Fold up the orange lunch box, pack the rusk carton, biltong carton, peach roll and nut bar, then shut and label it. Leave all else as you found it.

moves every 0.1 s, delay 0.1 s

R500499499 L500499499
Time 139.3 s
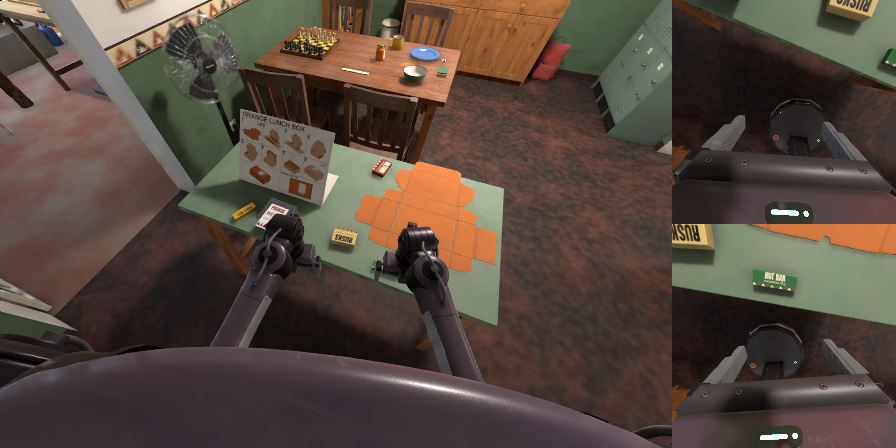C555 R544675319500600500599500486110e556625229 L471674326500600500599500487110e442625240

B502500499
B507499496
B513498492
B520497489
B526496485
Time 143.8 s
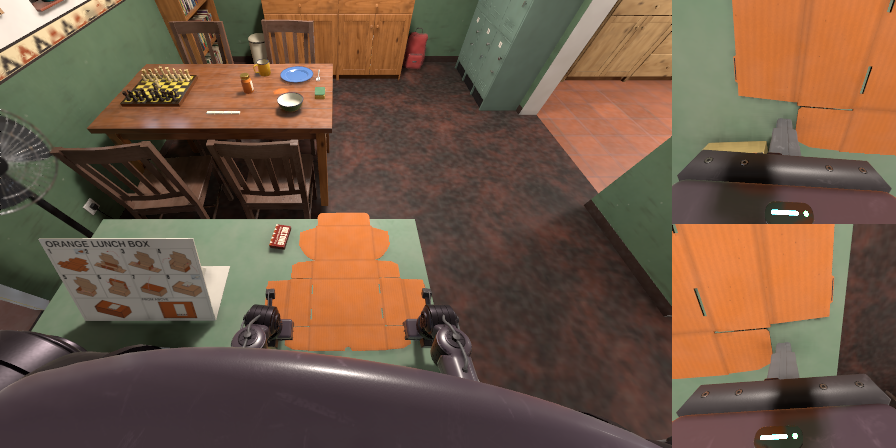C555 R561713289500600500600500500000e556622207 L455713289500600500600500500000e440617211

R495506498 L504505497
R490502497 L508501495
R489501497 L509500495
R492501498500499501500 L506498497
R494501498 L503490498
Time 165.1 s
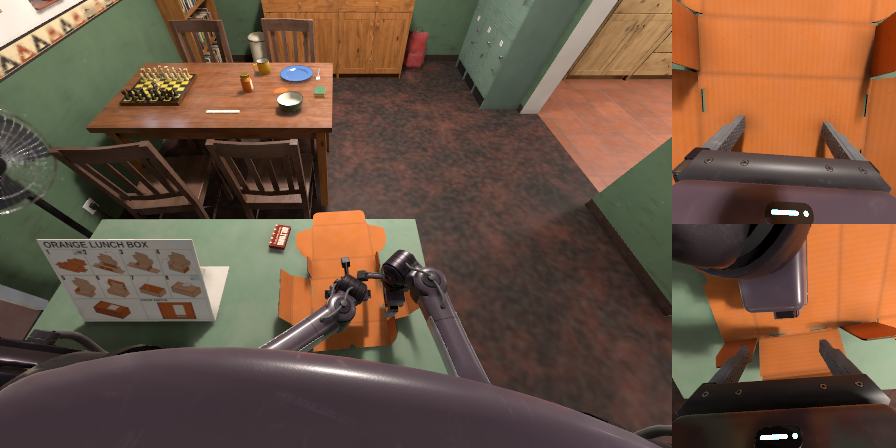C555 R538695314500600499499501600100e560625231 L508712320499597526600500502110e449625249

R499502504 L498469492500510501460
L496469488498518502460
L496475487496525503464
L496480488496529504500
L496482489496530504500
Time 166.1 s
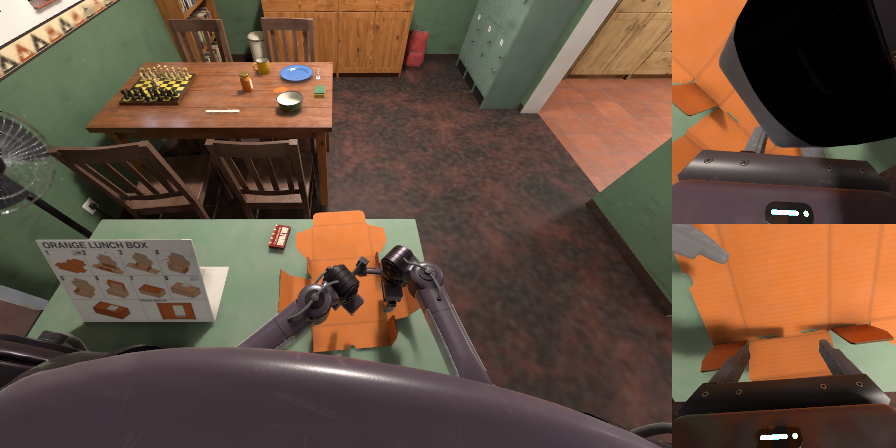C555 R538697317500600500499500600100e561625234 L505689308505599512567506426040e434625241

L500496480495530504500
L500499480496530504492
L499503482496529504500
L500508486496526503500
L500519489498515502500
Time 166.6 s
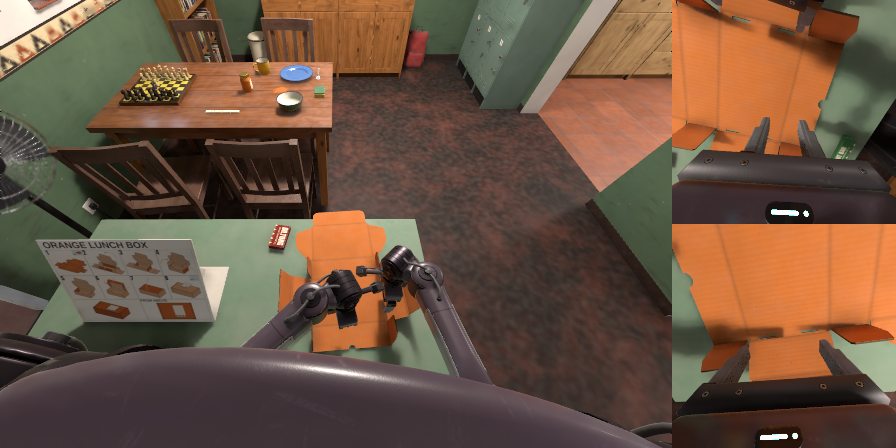C555 R538697317500600500499500600100e560625234 L504688298501600502515502401040e436625238

L500530492
L499536495500500500500
L499536498
L500531499
L500524499500500499468
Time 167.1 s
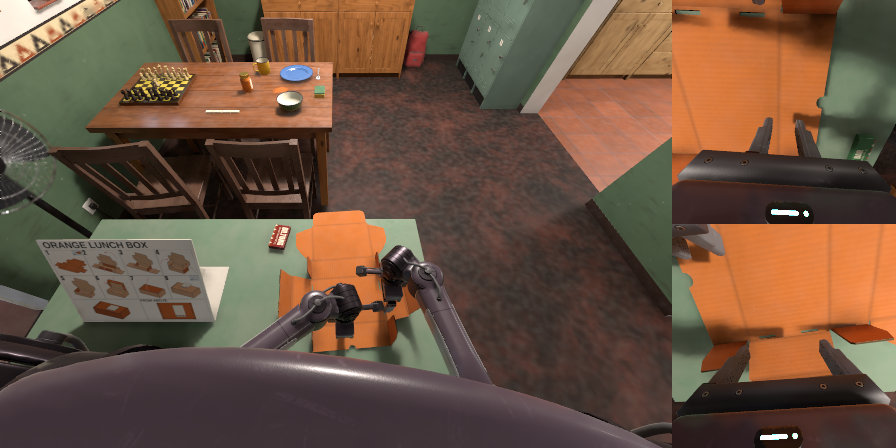C555 R538697317500600500499500600100e561625234 L504704295499600500501500400032e435625244

L500512499
L500503499
hold
hold
hold
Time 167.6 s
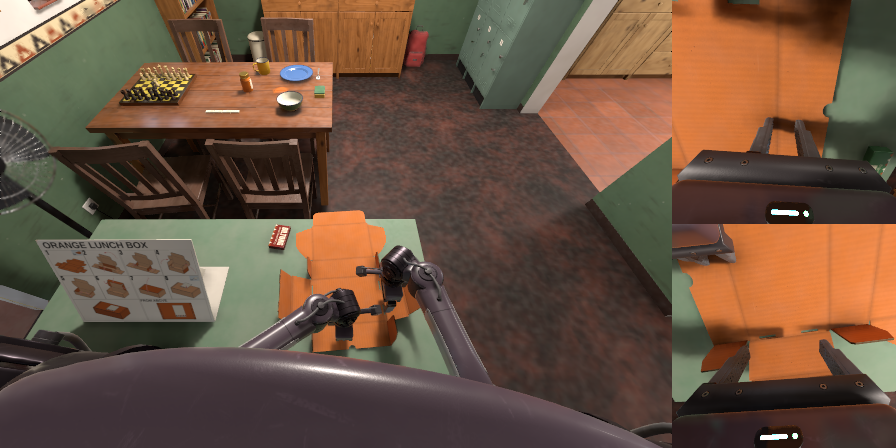C555 R538697317500600500499500600100e561625234 L504711295500600500501500400024e436625246

hold
hold
L499500499
L500503499
L500507499
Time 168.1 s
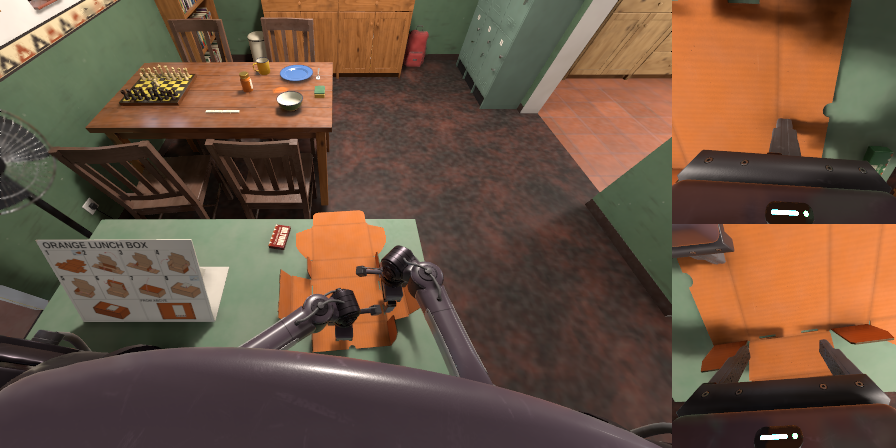C555 R538697317500600500499500600100e561625234 L504711295500600500501500400000e435625246

L500509500
L500511500
hold
L499511500
hold
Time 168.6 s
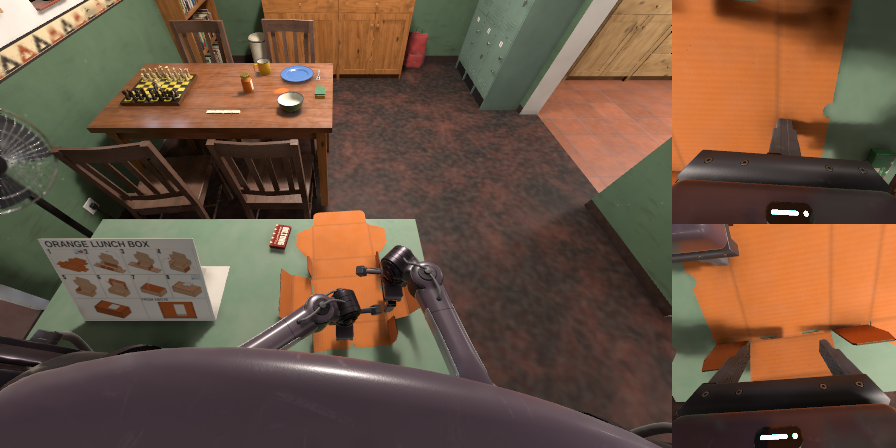C555 R538697318500600500499500600100e561625236 L505713296500600500501500400000e437625248

hold
hold
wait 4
R502486499500497500500 L500500500500498500500
R504474495500495500500 L501489502500496500540
R505476479 L506482511501496497540
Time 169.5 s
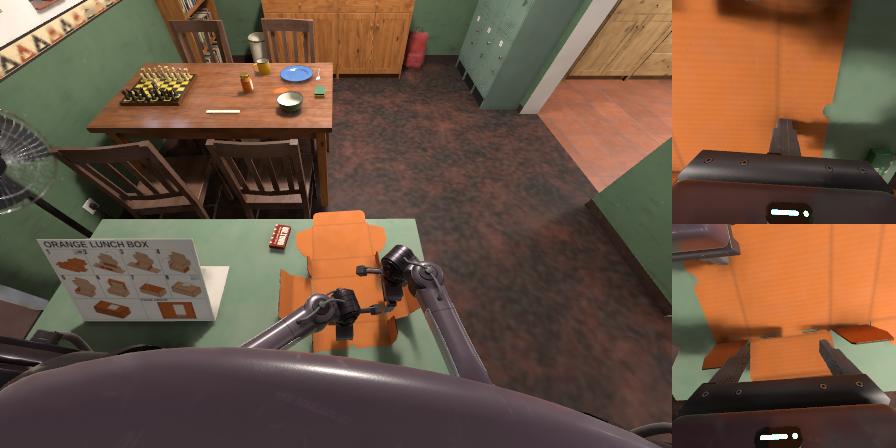C555 R538694317500600500497500600100e560625234 L505712295500600499502499400000e437625247

R506486461500499500500 L511482518501498495540
R507493452500499500500 L515487525501499493540
R508496453 L518491530501500492540
R506498463 L519495533501500492540
R504499474 L519498533501500492540
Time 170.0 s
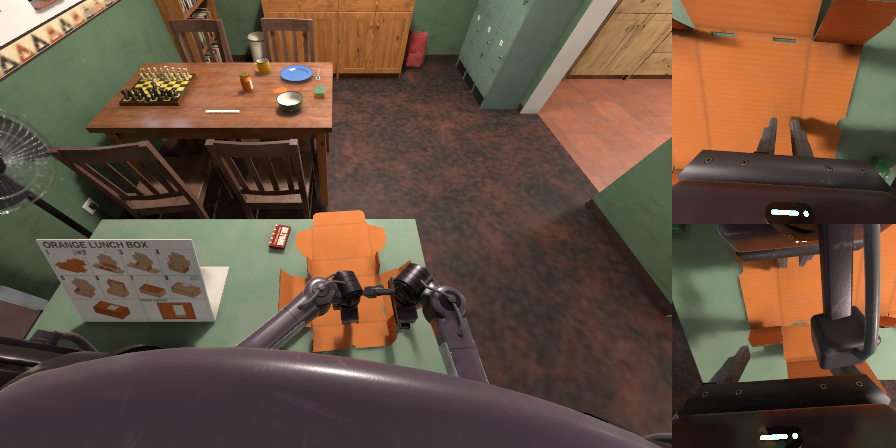C555 R542687298500600500493500600100e558624214 L511705307510600500506500400026e443625249

R502500486 L515507525500500495540
L509515515500500498540
R499500498 L504512506501500500540
hold
L499503498
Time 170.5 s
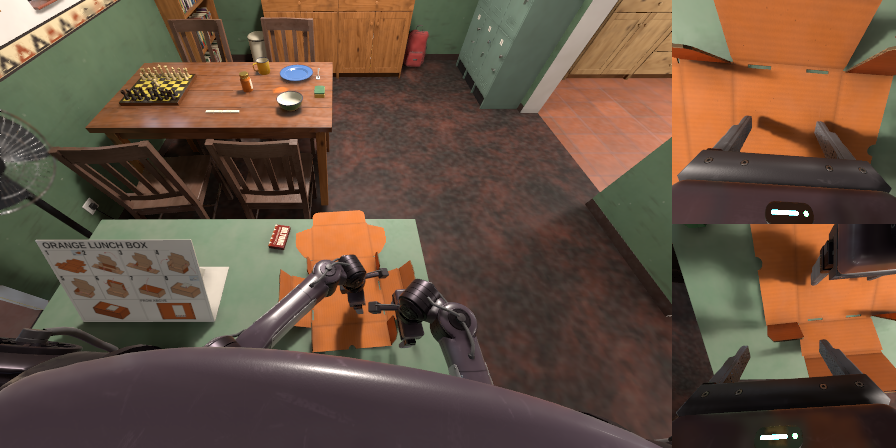C555 R543687291500600500494500600100e559622206 L518709318517599501506499400098e450624257

L498506498
L499506499
L500506500
L500509500
L499512499
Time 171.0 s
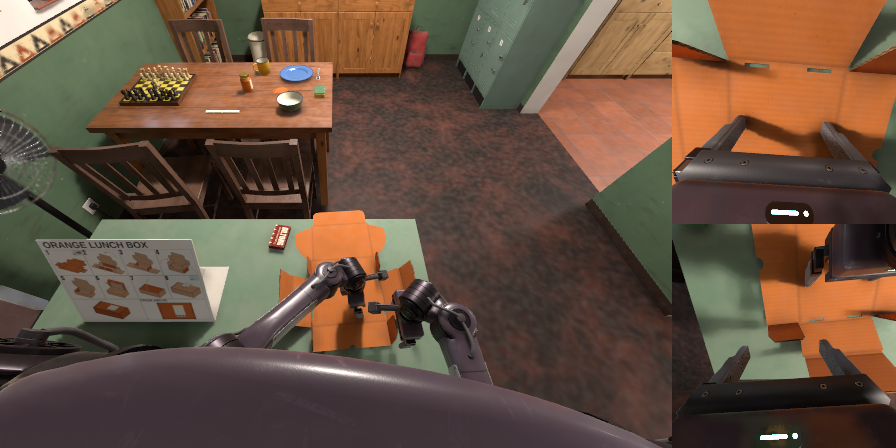C555 R543687291500600500494500600100e559622207 L518712318517599501506500400109e451623258

hold
L499513499
hold
hold
R500500501
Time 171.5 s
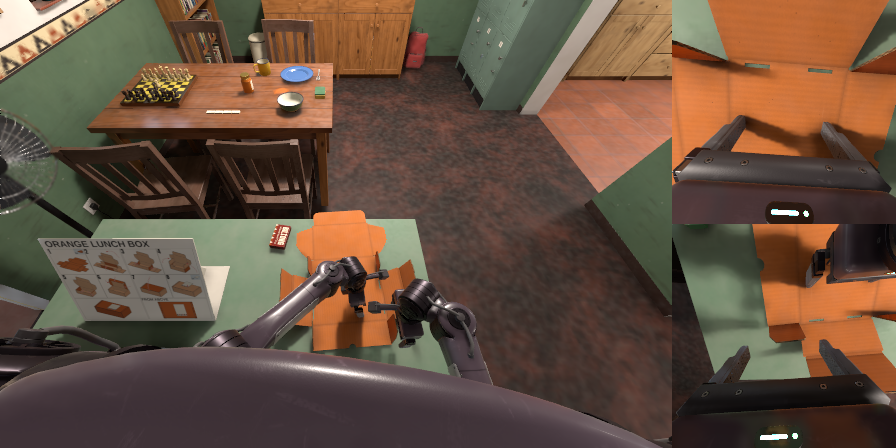C555 R543687292500600500494500600100e560622208 L519712319517599501506500400110e452623261

hold
hold
R501500502
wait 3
R500513501
R500526501
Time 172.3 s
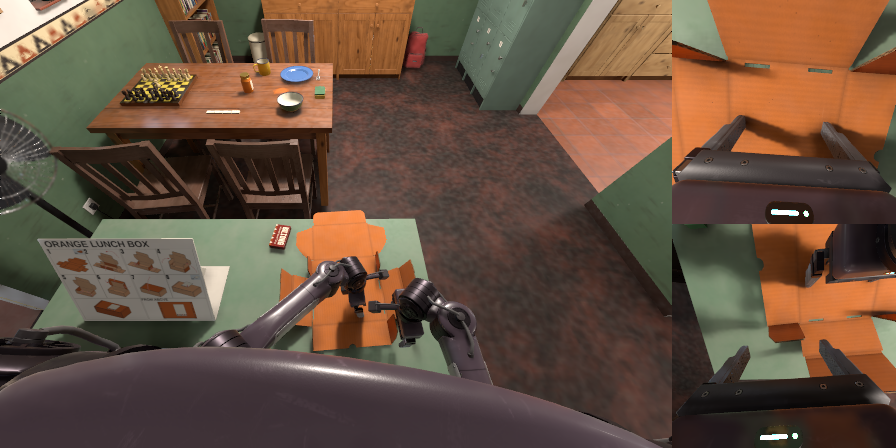C555 R543687292500600500493500600100e559622208 L519712319517599501506500400110e452623261

R502532502
R502533502e519499509
R501529502
R500523502
R500513509
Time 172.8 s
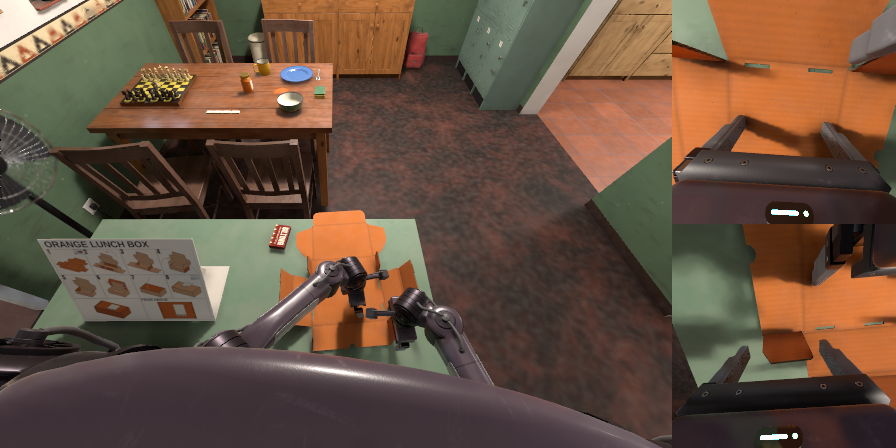C555 R543703292500600499494501600100e570622213 L519712319516599501506500400110e452623261

R499503516
R499493516
R500487512
R499484513
R499484516
